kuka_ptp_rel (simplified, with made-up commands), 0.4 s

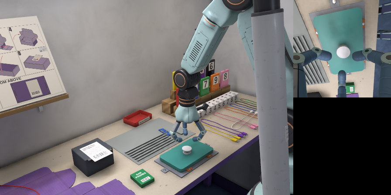R joints 2 9 132 0 29 -140, 327 -13 882, 0 0 -100, -74 67 0, 46, tips 0 -32 133, 27 15 132, -27 15 132. Torso joints 230. Base. Camera -254 700 1426, 69 -62 -37, -68 -73 -5

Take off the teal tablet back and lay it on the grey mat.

PTP_REL {A1 -0.08, A2 2.18, A3 0.81, A4 0.01, A5 -2.96, A6 -0.87}
GRIP(47.6)
